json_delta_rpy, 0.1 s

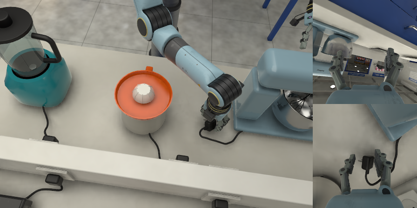R 558 -250 29, -2 18 -98, 99 13 0, 54. L 592 257 99, 68 -48 -55, 43 87 -23, 104. Camera 705 -648 739, -38 34 -86, 61 79 5

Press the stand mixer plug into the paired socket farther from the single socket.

{"right": {"position": {"x": -0.3, "y": -1.1, "z": -0.1}, "rotation": {"roll": 0.3, "pitch": 0.0, "yaw": -3.5}}}
